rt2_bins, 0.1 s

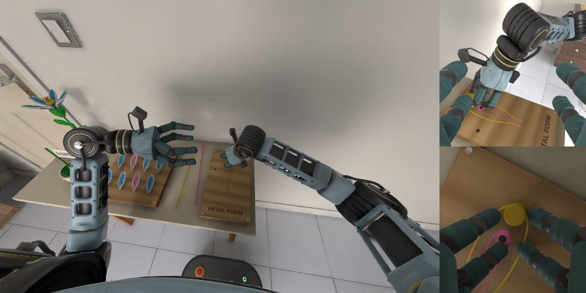R 496 3 27, 37 19 -91, 45 -89 0, 23, tips 19 -18 130, 19 21 131, -19 12 130, -19 -12 130. L 386 122 230, 29 -93 -22, -94 -32 13, 78, tips 19 46 131, 19 -48 131, -19 -48 131, -19 48 131. Base. Head 7 48. Camera 131 11 522, 66 8 -75, 12 -99 0

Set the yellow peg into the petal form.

0 130 121 137 128 128 128 189 128 129 128 128 126 128 128 128 128 128 128 128 129 135 125 136 137 136 129 128 123 123 128 132 123 128 132 123 128 124 123 128 128 128 128 128
